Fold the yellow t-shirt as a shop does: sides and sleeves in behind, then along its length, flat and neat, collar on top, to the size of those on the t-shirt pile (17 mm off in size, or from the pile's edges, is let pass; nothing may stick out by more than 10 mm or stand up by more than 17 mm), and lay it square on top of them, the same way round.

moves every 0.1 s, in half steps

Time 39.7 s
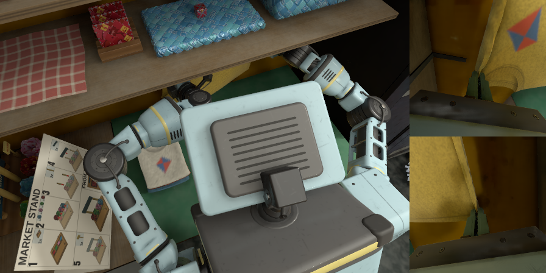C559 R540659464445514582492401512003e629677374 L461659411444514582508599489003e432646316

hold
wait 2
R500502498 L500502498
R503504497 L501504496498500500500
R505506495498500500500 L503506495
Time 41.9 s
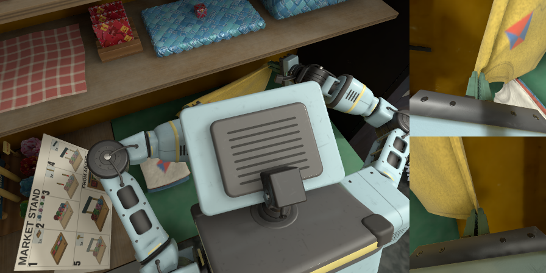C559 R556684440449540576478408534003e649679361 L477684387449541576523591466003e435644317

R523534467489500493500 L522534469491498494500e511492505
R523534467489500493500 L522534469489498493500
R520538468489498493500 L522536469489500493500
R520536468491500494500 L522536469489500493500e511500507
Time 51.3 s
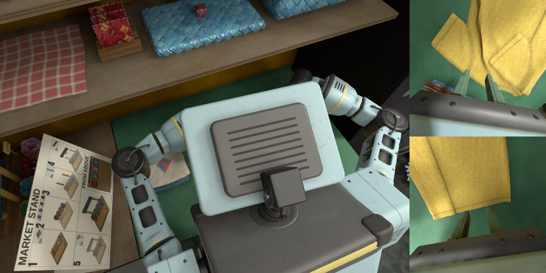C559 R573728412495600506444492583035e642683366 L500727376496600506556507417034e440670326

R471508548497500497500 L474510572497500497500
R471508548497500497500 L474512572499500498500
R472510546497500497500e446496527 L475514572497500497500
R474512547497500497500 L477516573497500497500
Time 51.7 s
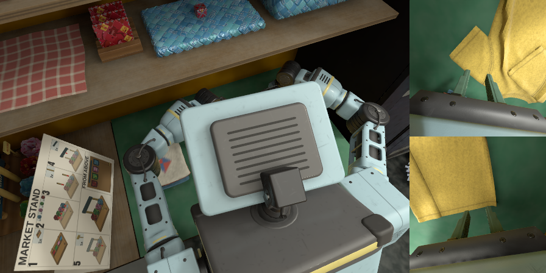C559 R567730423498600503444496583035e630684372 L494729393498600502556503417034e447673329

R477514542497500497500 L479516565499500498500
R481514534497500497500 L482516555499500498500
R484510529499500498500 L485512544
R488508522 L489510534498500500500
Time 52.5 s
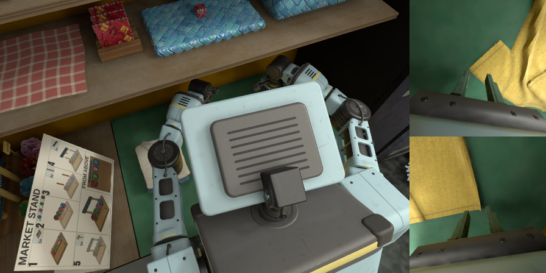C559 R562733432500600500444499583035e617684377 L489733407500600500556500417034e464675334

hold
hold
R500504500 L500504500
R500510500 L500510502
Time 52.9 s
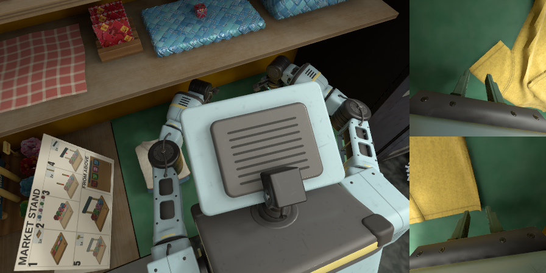C559 R562734432499600500444499583035e617684377 L489734407500600500556500417034e464675334

R500518498 L500518502
R503524497 L499522504
R505528497 L499526504
R503528497 L499528504
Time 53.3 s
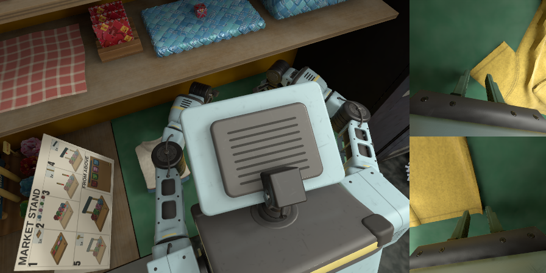C559 R562739431499600500444499583035e618686376 L489739407500600500556500417034e466678334

R503528497 L499526504
R503528495 L499524504
R503520497 L500520502
R500512498 L500512502
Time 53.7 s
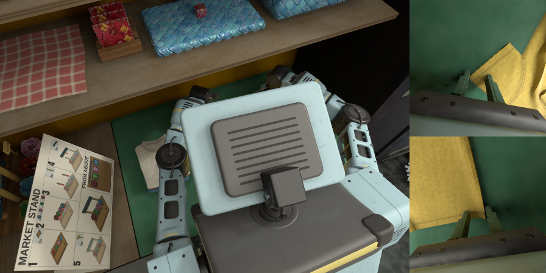C559 R563744430499600500444499583035e619689375 L489744408500600500556500417034e469681334

hold
R500502500
L500500500
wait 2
R500502500 L500504500
R500504500 L500506500
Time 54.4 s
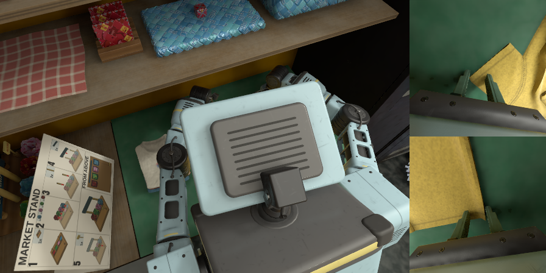C559 R563745430499600500444499583035e619689375 L489744408500600500556500417034e469681334

R500504500
hold
hold
R500504500 L500504500
R500506500 L500506500
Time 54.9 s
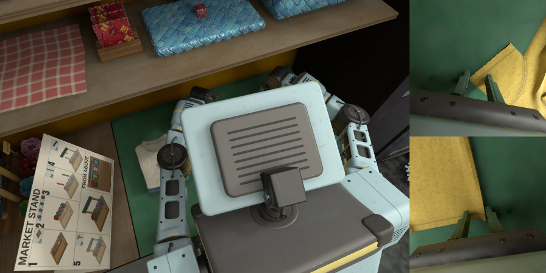C559 R563745430499600500444499583035e619690375 L489745408500600500556500417034e470681334

L500506500
hold
hold
R500504500498500500491 L500506500500500500490
hold
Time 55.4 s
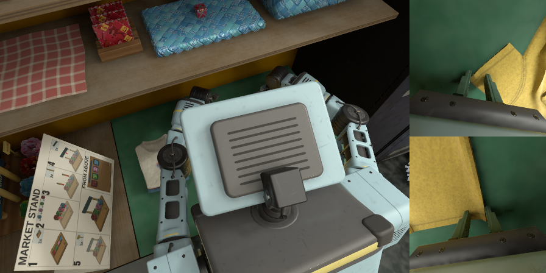C559 R563746430500600500444500583027e618690375 L489745408500600500556500417025e470681334

R500504500500500500500
hold
hold
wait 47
R500504502500500500490 L500506500500500500490
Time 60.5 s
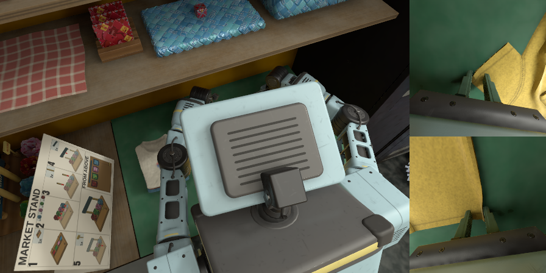C559 R563746430500600500444500583025e618690375 L489745408500600500556500417024e470681334

hold
hold
L498506501
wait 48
R500504500500500500492 L498506501500500500493
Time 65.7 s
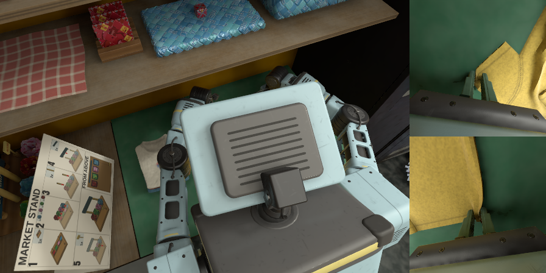C559 R563746430500600500444500583016e618690375 L489745408500600500556500417015e470681334

R500504500500500500492 L498506501500500500493
R500504502500500500494 L498506501500500500493
L498506501500500502495
hold
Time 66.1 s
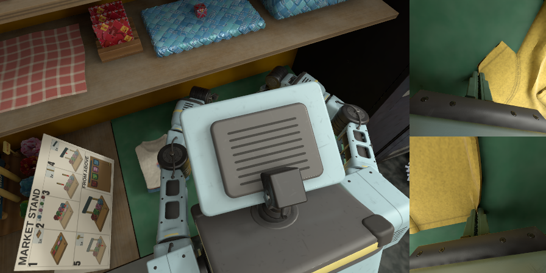C559 R563746430500600500444500583004e618690375 L489745408500600500556500417002e470681334

hold
hold
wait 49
R500502502502500500500 L498504501502500500500
R500498502504500501500 L497502503504500501500
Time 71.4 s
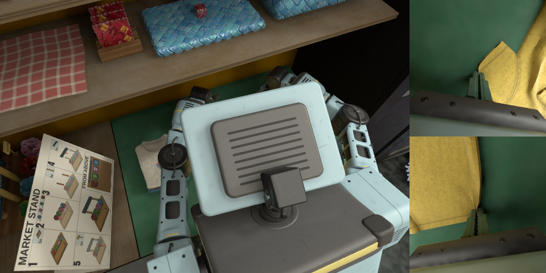C559 R563745430500600500444499583004e618690375 L489745408500600500556500417002e470681334

R499494506507500504500 L494496507507500504500
R496488507509500506500 L494488509509500506500
R494484507509500506500 L494484509511498507500
R494482507511500507500 L494484509511500507500
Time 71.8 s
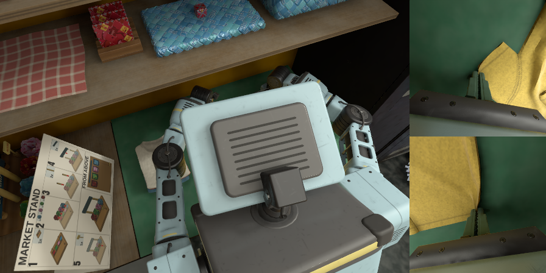C559 R562743431496600506444493583003e621689375 L488742410496600506556508417002e465680334

R496484507511500507500 L494484509509500506500
R496484507509500506500e516490496 L494484509509500506500
R496484507509500506500 L494484509511500507500
R494484507511500507500 L494484509511500507500
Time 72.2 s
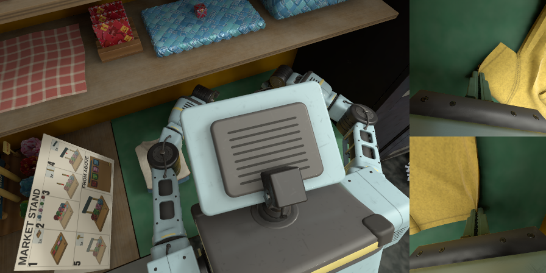C559 R561739433491599514445484582003e624688374 L487739412491599514555516418002e462677333

R497490505507500506500 L496488507507500504500
R497494503503500503500 L499494506503500503500
R500498502501500502500
hold
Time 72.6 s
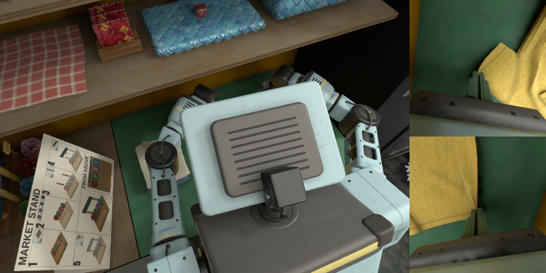C559 R560738434488598517445479581003e626688373 L486737413489598517555520419002e461676333

hold
hold
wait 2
L500496500
L500494498502500500500
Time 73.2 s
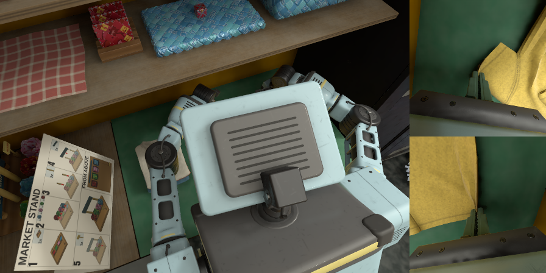C559 R561738434488598517445479581003e626688373 L486737413488598517555521419002e461676333

R500498498502500500500 L500490498
R500496498504500501500 L501486496501500502500
R502496499 L503480495503500503500
R503496497503500503500 L506476493
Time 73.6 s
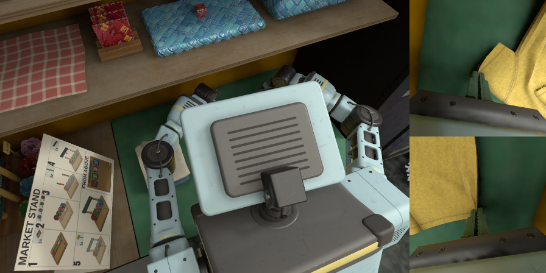C559 R561737433487597519445477581003e627688373 L487733412487597519554523419002e459674333

R501494496505500503500 L506472491503500503500
R503494495505500503500 L509468490505500503500
R505494495505500503500 L510464486505500503500
R503496495505500503500 L511462482505500503500
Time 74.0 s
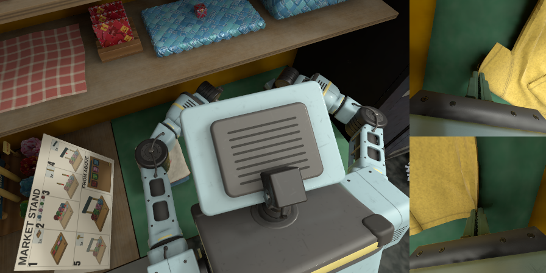C559 R562736432485596523446472580003e631688371 L489726409485596523554527420002e455670332

R504496493507500506500 L516462477507500504500
R506494491507500506500 L517464475507500506500
R506494491507500506500 L520466472507500506500
R506496491507500504500 L520470470507500504500
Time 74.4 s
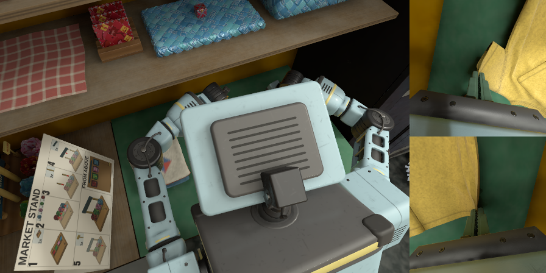C559 R563735430481594528448466578003e635688369 L493718403481594528552534422002e452664330

R504498491507500504500 L520476470507500504500
R504498491507500506500 L520480468507500506500
R506498491507500506500 L523484467507500506500e495476495
R506498491507500504500 L525488465507500506500
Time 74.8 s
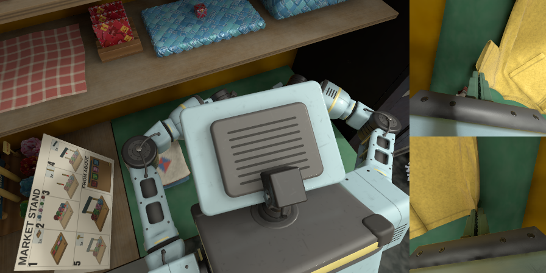C559 R564734429477592533449460576003e640688366 L497714396478591534551541424002e449660329

R504498491507500504500 L526490463507500506500
R506498491507500506500 L526492461505500503500
R506498493507500506500 L526492463505498503500
R506500491507500504500 L526496463507500504500
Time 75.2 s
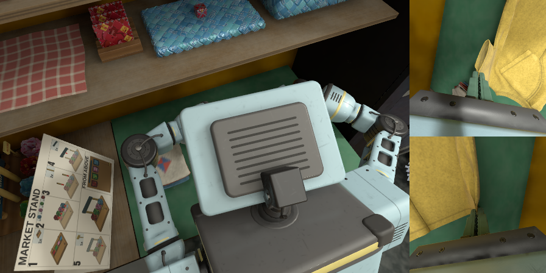C559 R565734427474589538451454574003e644688363 L503712387474589538550546426002e450657329

R504502491507500504500 L526502461507500506500
R506502491507500504500 L526504463505500505500
R506502491505498503500 L526508463505500503500
R506504491505500503500 L526514463507500504500
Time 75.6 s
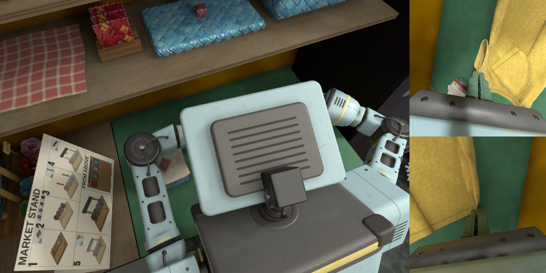C559 R567734425472586542452449571003e648688361 L509714379472586542548551429002e452656329

R504504493507500506500 L526518463505500505500
R504504491505500505500 L523518465505500505500
R506504491505500503500 L523520467505500503500
R504504493505500503500 L522522469505500503500
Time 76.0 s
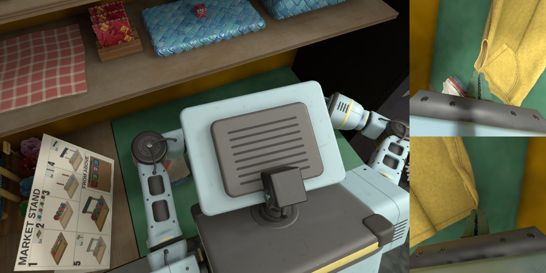C559 R568735423469583546454444569003e651688358 L514718371469583546547555431002e456657331

R506506493505500503500 L522528470505500503500
R506508493505500503500 L520530470505500503500
R504508493505500503500 L520532472503500503500
R504506493505500503500 L519534474503500503500
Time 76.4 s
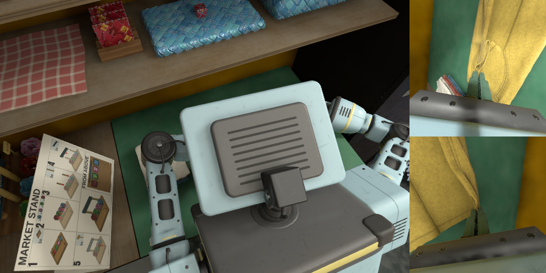C559 R569737421467580549455440567003e654688355 L518725365467581549545559433002e461660332

R506508493503500503500 L517536475505500503500
R504508493503500503500 L514536479505500503500
R503508495503500503500 L513534483503500503500
R503508495504500501500 L510532486503500503500
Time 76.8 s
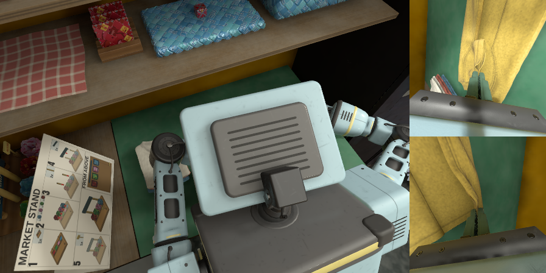C559 R570738420465578552457438565003e656688353 L521732361465578551544562435002e466665334

R503506497504500501500 L507528487e522510503
R503506497503500503500 L507526489502500500500
L506520493502500500500
R500504498502500500500 L503516495502500500500
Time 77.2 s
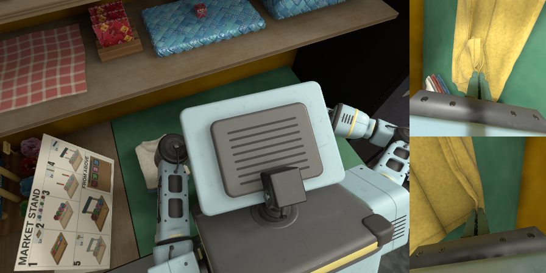C559 R570739419464577553457436564003e657688352 L523738359465577553543564436002e470667335

L501512496
L500506498501500502500
R500500500 L500502500
L500500500500500500500
